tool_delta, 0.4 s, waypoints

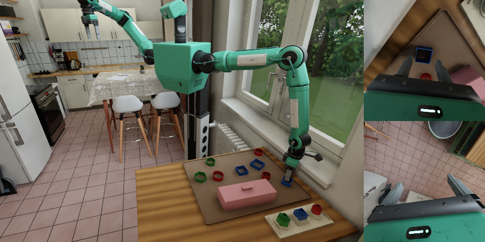R -555 48 1289, 0 100 0, 75 0 -66, 110. L 530 690 730, 0 100 0, -65 1 -76, 56. Base. Camera 757, -1 45 89, 100 2 0

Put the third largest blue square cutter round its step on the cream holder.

R500501500500500500500 L499497540500500499500 B500500500
